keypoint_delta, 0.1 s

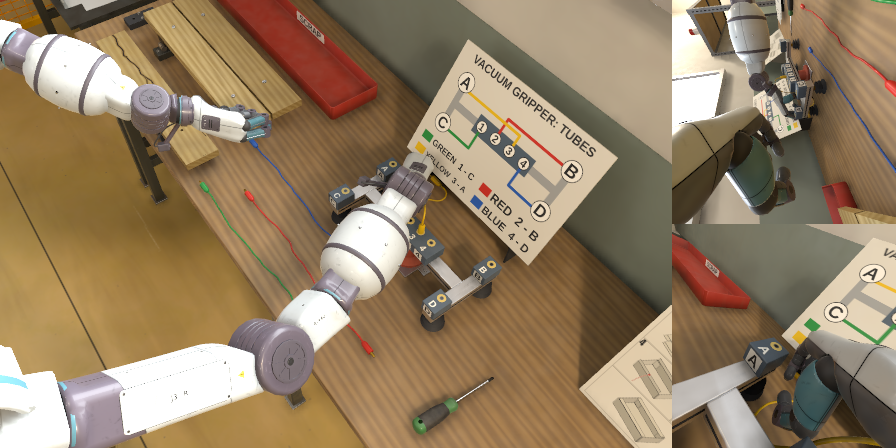R 181 1186 912, 2 98 20, 43 -19 88, 9, tips 25 37 133, 26 79 135, 8 54 93. L -177 1035 1009, 58 42 70, -79 10 60, 9, tips 24 -37 133, 26 -79 136, 8 -54 92. Camera 1229, 0 83 56, 100 0 0

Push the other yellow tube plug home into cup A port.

R501497500502499504498501496t500500500i500500500m500500501 L500499501496498503504497497t499500500i500500500m500500500
